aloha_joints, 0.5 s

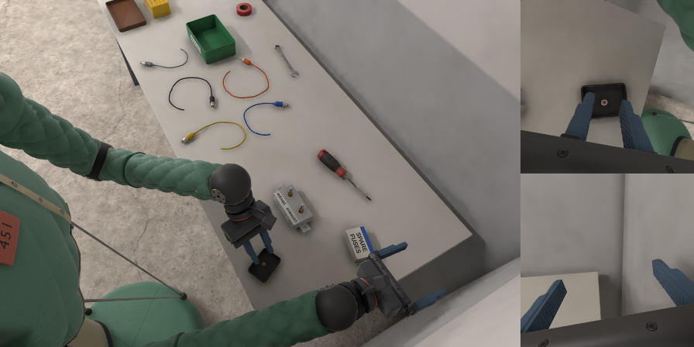R joints -1 -8 6 113 12 -27 150, 787 -241 141, 100 0 -7, 2 -98 20, 110. L joints 8 18 -39 127 -145 90 -22, 500 -55 70, 13 -51 -85, -97 -25 0, 32. Torso joints 797. Camera 385 -319 908, 20 48 -85, 92 -39 0
[0.136, 0.322, -0.689, 2.217, -2.532, 1.564, -0.386, 0.29, -0.010, -0.135, 0.100, 1.974, 0.208, -0.469, 2.617, 1.00, 0.797]

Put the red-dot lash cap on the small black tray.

[0.148, 0.338, -0.661, 2.274, -2.493, 1.620, -0.363, 0.42, -0.010, -0.135, 0.100, 1.974, 0.208, -0.469, 2.617, 1.00, 0.797]
